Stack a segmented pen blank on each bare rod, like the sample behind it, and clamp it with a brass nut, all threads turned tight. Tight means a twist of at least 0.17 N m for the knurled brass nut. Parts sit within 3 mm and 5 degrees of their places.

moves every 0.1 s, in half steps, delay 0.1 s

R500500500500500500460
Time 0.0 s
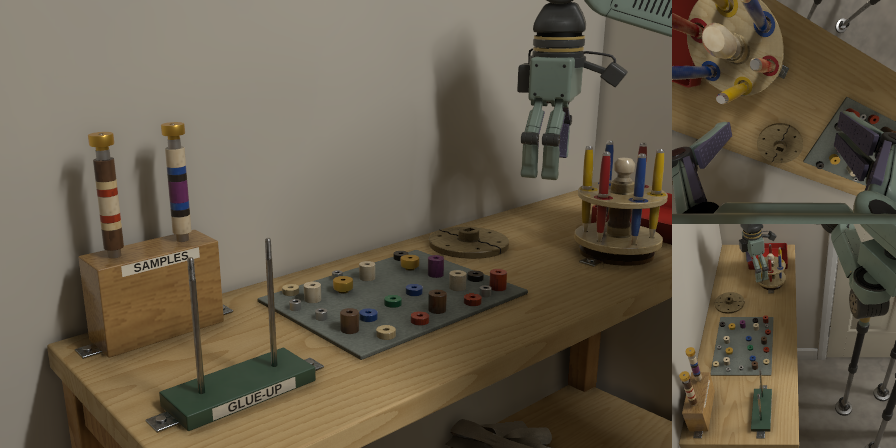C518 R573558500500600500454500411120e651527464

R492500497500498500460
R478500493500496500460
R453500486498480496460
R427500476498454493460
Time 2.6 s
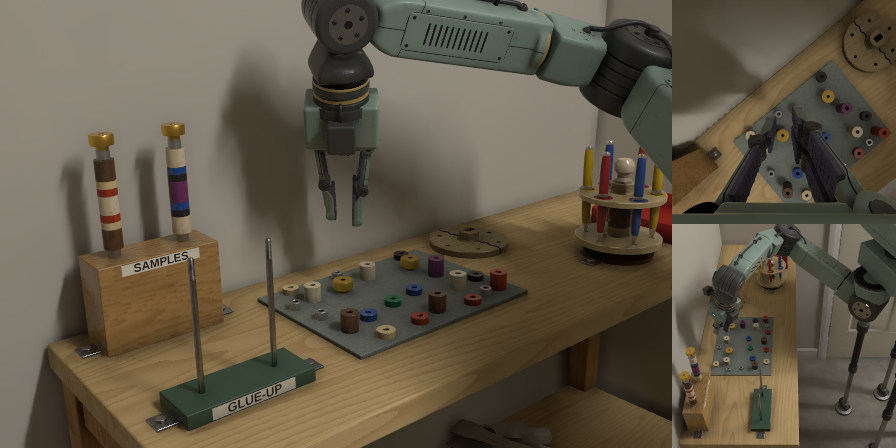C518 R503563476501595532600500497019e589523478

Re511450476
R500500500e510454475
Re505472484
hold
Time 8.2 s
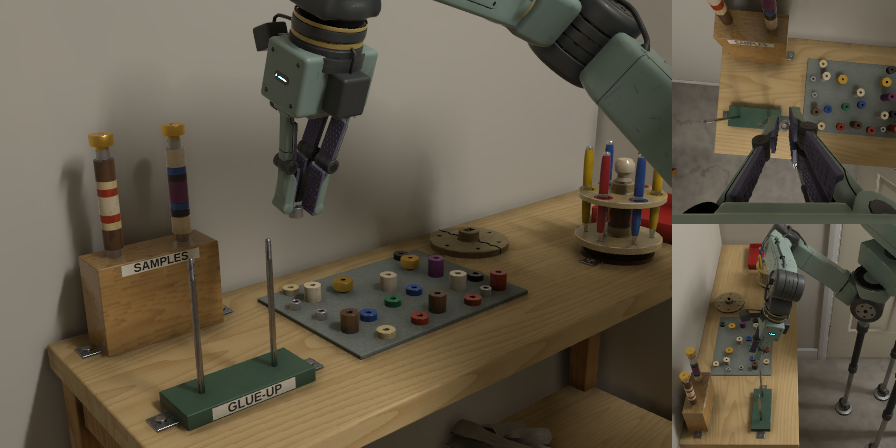C518 R491543420477595523571499571012e567511464

R494508465500494500500e472512493
R496510486
hold
hold
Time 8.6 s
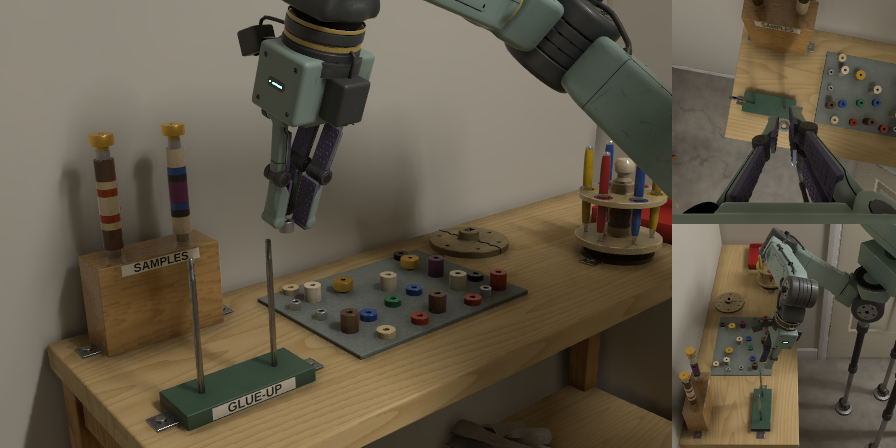C518 R490544413476595522567500574012e563513463

hold
hold
R493502509
R484502518
R480504520
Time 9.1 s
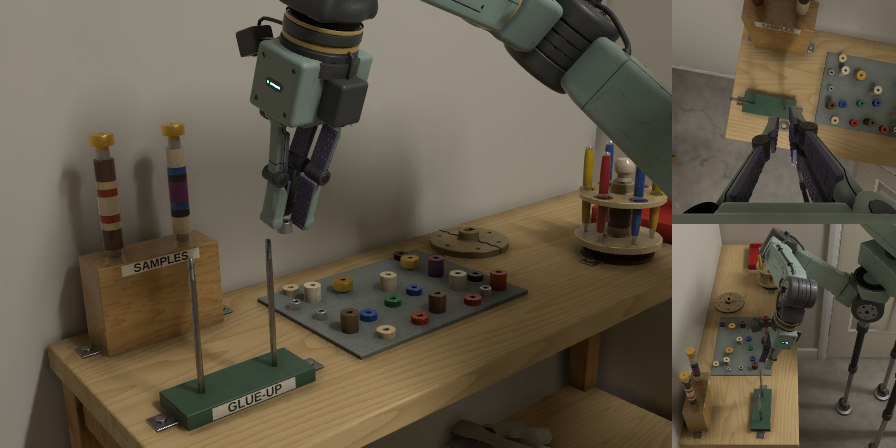C518 R489544414476595522567500574012e563513463

R481504518
R489506511
R496508505
hold
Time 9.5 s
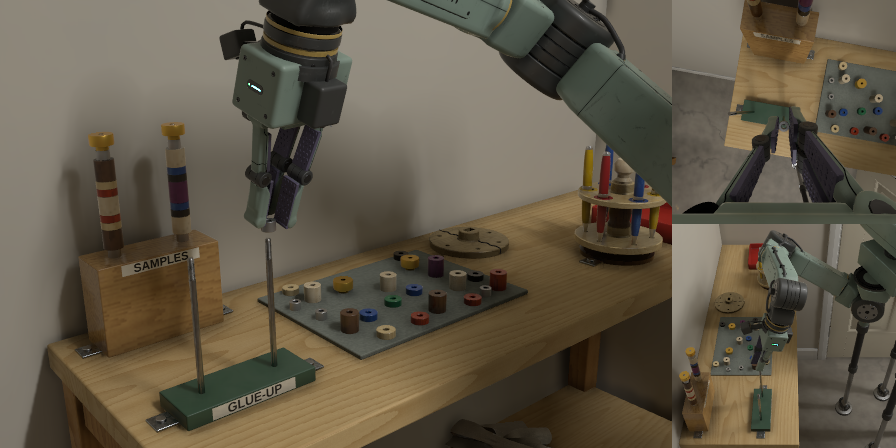C518 R485545417476595522567500574012e562515464

hold
hold
R500502500
R500504500
R500506500
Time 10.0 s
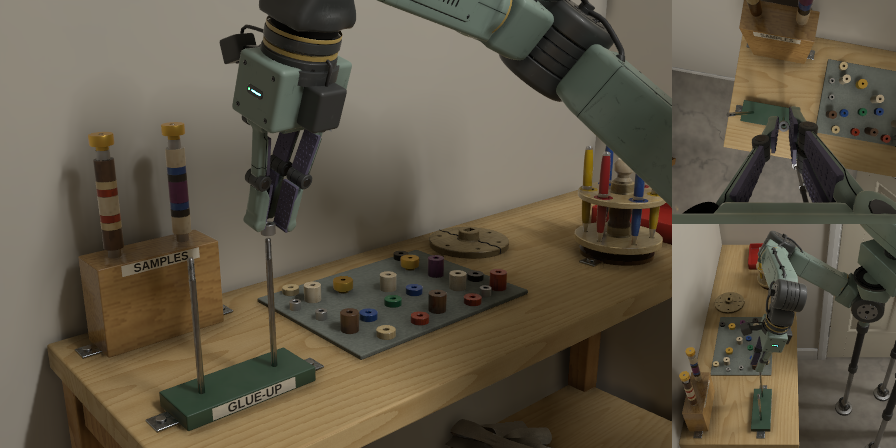C518 R485546417476595522567500574012e562515464

R500508500
R500508500
R500508500
hold
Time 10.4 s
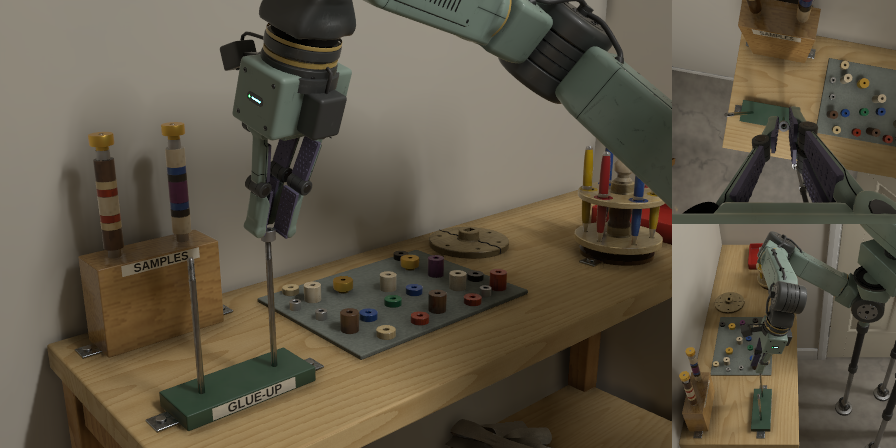C518 R485548417476595522567500574012e562516464

hold
hold
R500512500
R500526500e505506507
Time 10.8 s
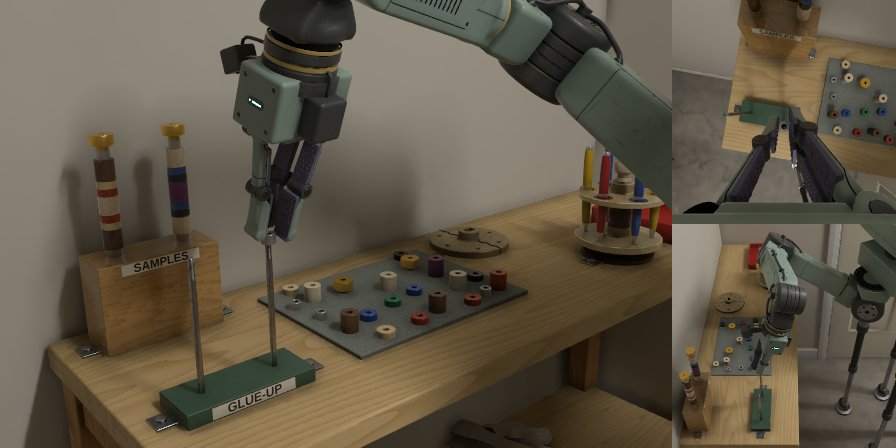C518 R485548417476595522567500574012e562516464

R499540502e504512511
R500552500e502520514
R500560500e499524514
R500562500e499524512
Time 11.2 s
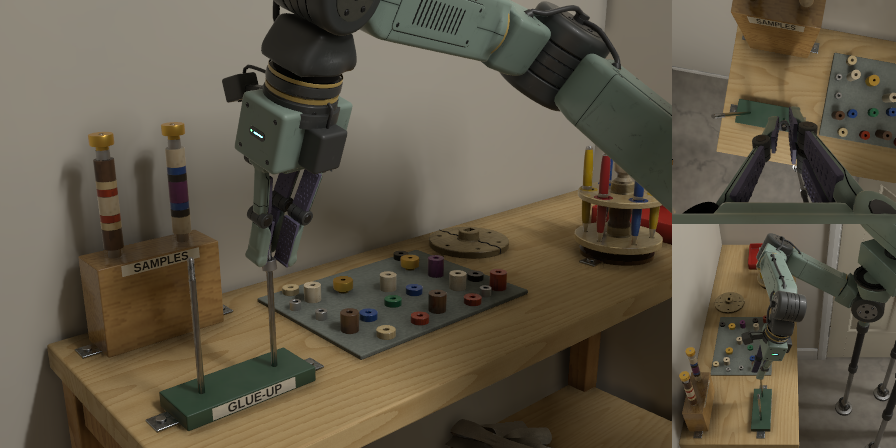C518 R485556417476595522567500574012e562519466

R500560500
R500562500
R500560500
R502558501
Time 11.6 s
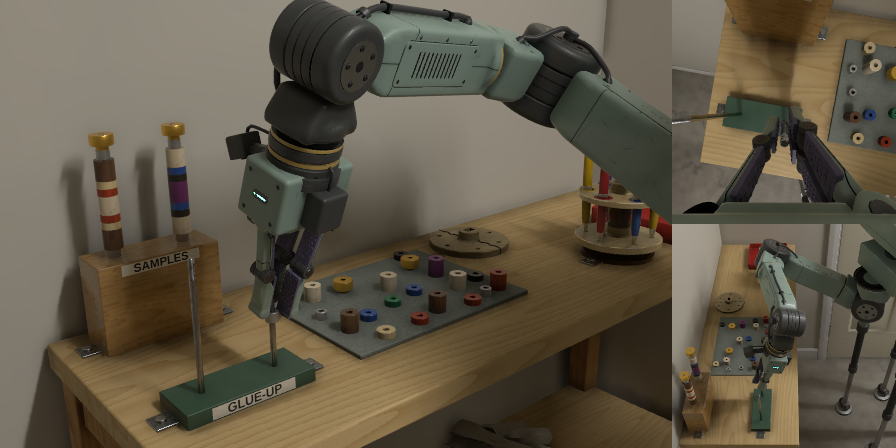C518 R485569417476594522567500574012e562524469

R502544501e499516507
R502532501e502506504
R501516498e499504502
hold
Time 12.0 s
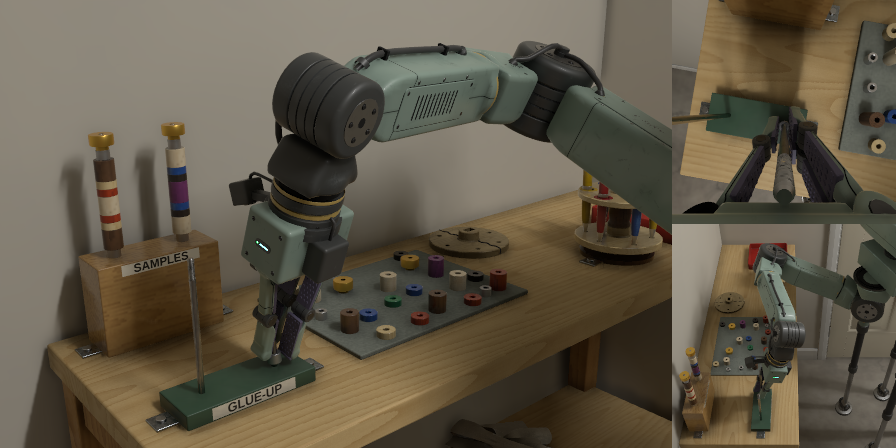C518 R485580417476594522567500574012e561529470

hold
R500502500498500499510
R502502501498500499506
hold
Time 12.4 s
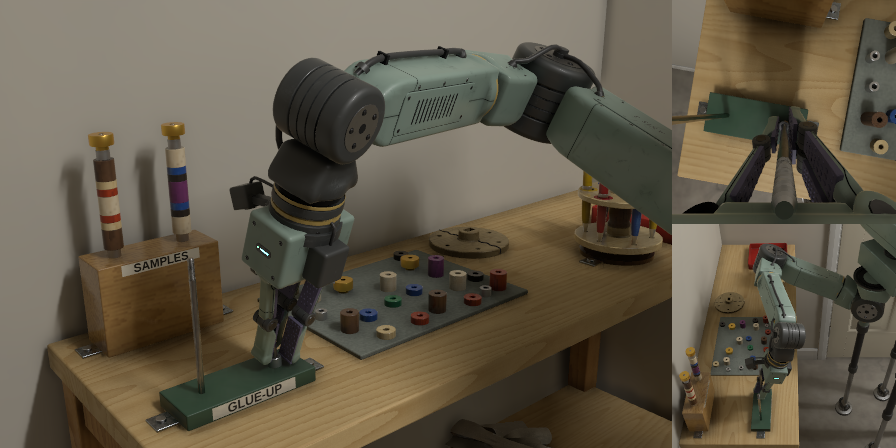C518 R485580417476594522567500574012e561529471

R500502500
hold
hold
hold
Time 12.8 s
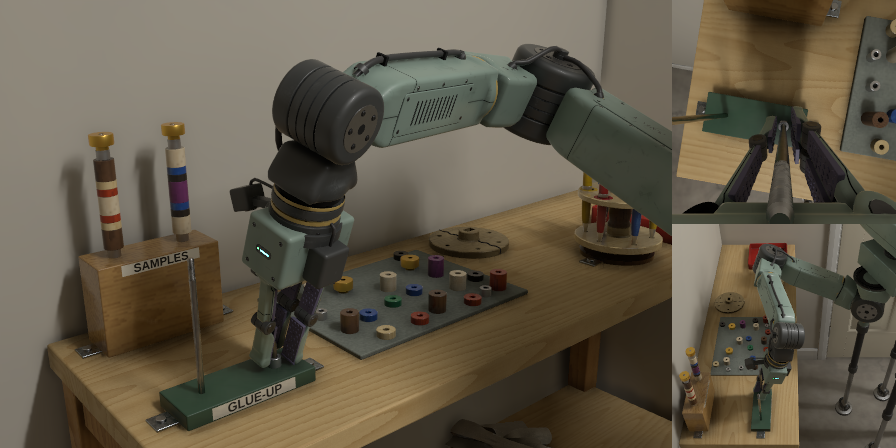C518 R485580417476595522567500574018e561529471

R500494500
R500482500e500480500
R500466500e500462500
R500460500e500456500
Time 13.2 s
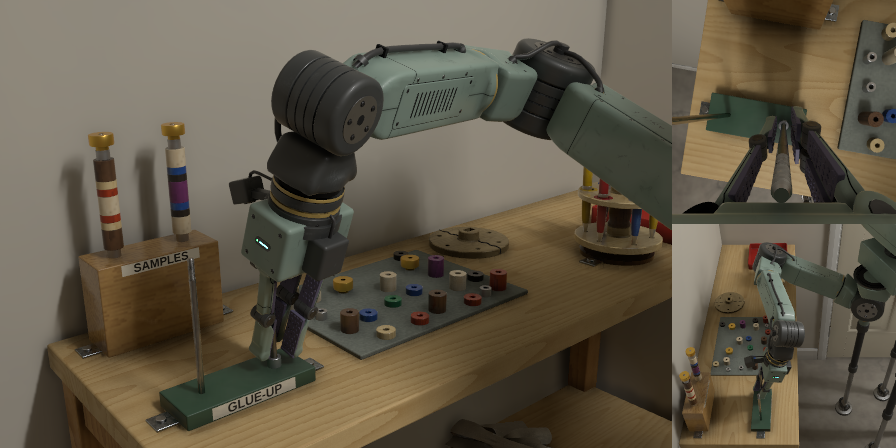C518 R485576417476595522567500574018e561525471

R500466500e500464500
R500478500e500476500
hold
hold
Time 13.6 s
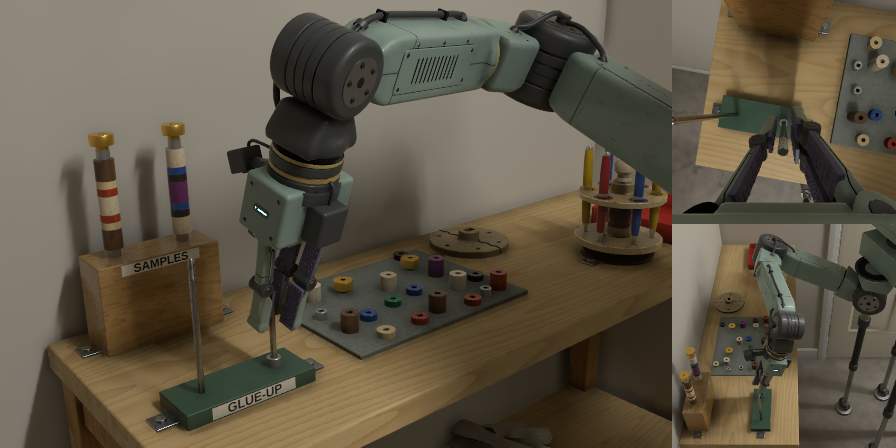C518 R485571417476595522567500574018e561520471

hold
hold
hold
Re507482495
Re509472492
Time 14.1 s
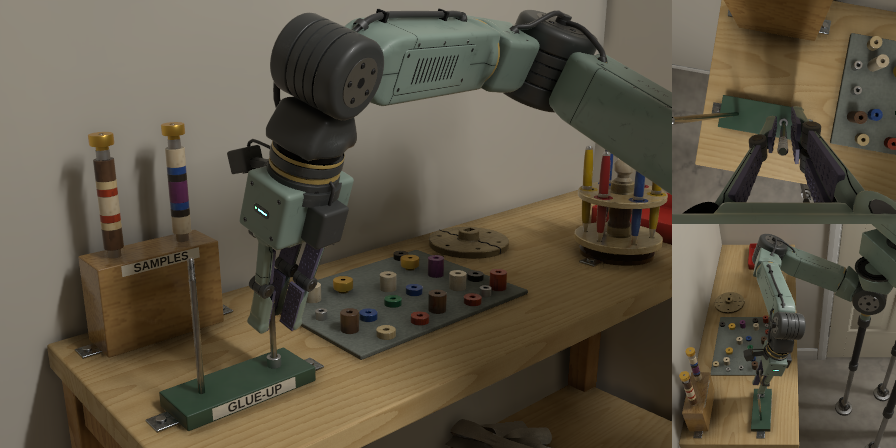C518 R485571417476595521567500574018e562518470

hold
hold
hold
R500486500500498500508e496508502
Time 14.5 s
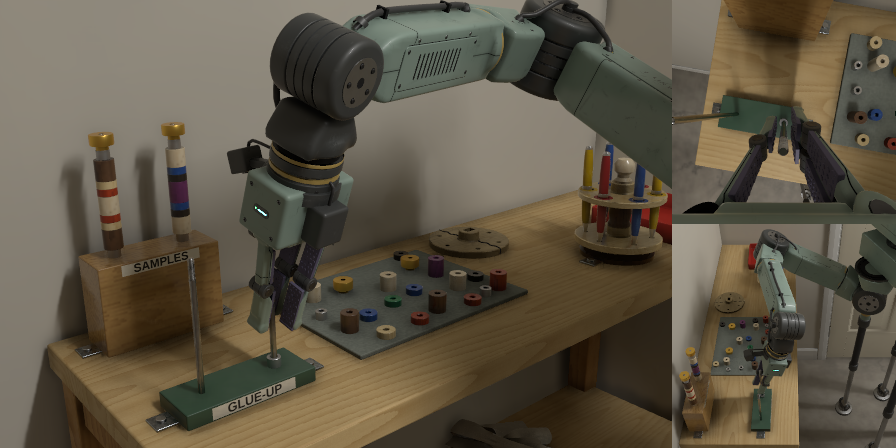C518 R485571417476595522567500574018e562516470

R500470500e492518504
R500446500
R500424500
R500406500
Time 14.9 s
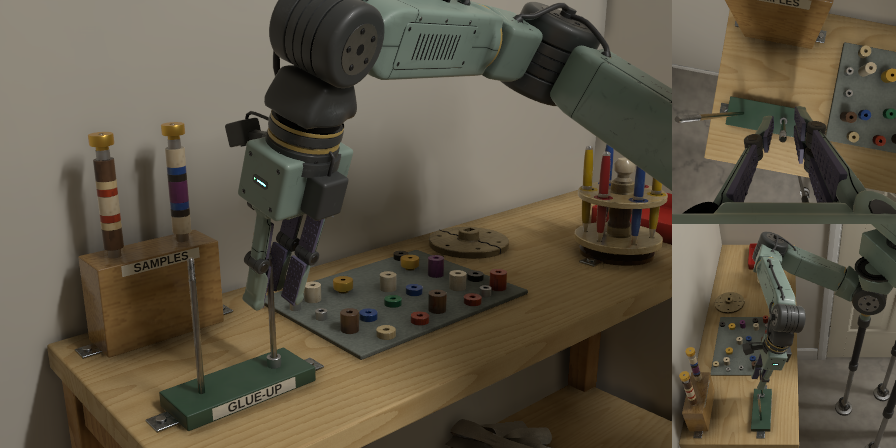C518 R485563417476595521567500574026e562518470

R500404503e505458481
R503424515e513466487
R505450532500502500500e520482500
R510486559498504499500e531506519
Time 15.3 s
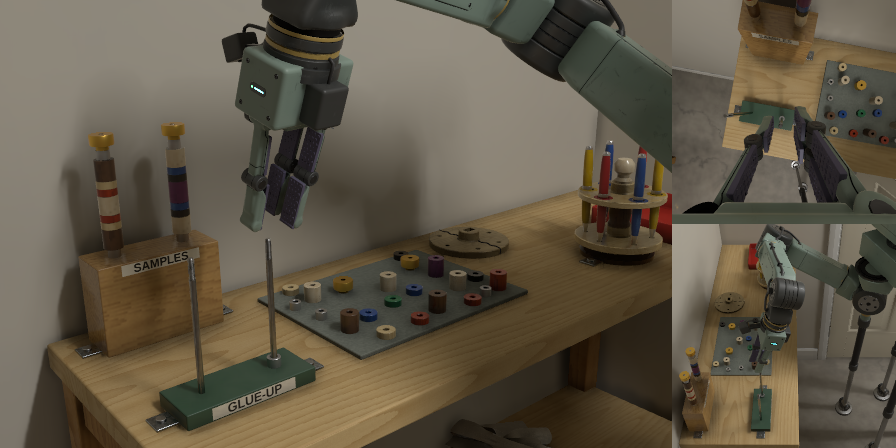C518 R486543421476595521567500574026e564510467

R514520580495508493500e539526531
R516544586490512490500e541534532
R516554584487514487500e539528528
R517560582484516485500e535532527
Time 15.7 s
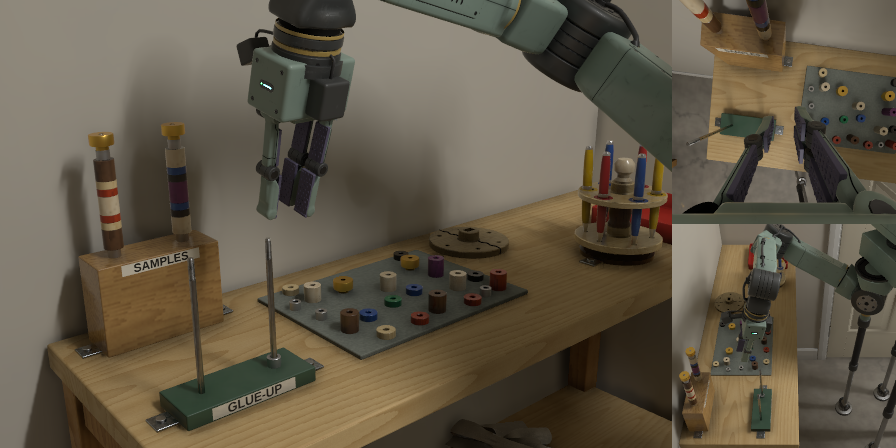C518 R488549436482597518572500570026e571514472

R516564579483518486500e529540525
R515566578483518486500e524546524
R515564575484518488500e520546520
R515566568486514489500e516546518
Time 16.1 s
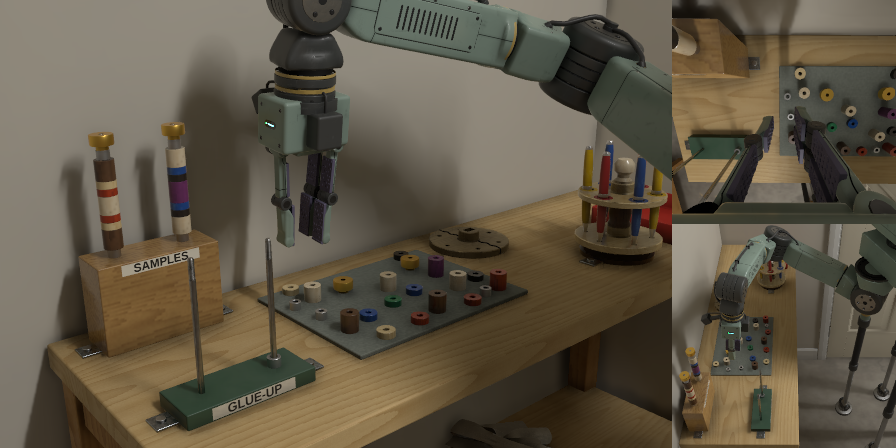C518 R492565455496600505581500559026e578525479

R511564554489510491500e514540514
R506552535
R502536514498504499500
R502516501
